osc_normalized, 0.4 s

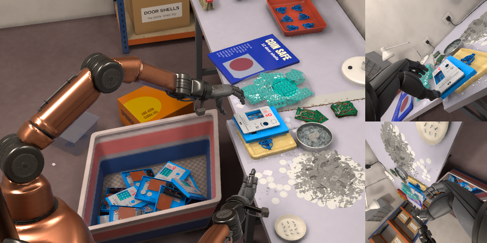R 666 80 139, 49 80 34, 19 29 -94, 45, tips 13 11 105, 18 68 105, 3 68 105, -10 68 102. L 696 416 104, 43 -1 -90, -90 -13 -42, 56, tips 12 -5 105, 18 -74 105, 3 -74 105, -10 -75 102. Camera 283 -954 1419, 12 71 -70, 98 -19 -2

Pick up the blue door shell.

[0.000, 0.002, -0.029, 0.000, 0.000, 0.000, -0.11, 0.000, 0.000, 0.000, 0.000, 0.000, 0.000, 0.000, 0.000, 0.000, 0.000, 0.000, 0.000, -0.005, -0.001, -0.023, 0.000, 0.000, 0.000, -0.40, 0.000, 0.000, 0.000, 0.000, 0.000, 0.000, 0.000, 0.000, 0.000, 0.000, 0.000, 0.000]
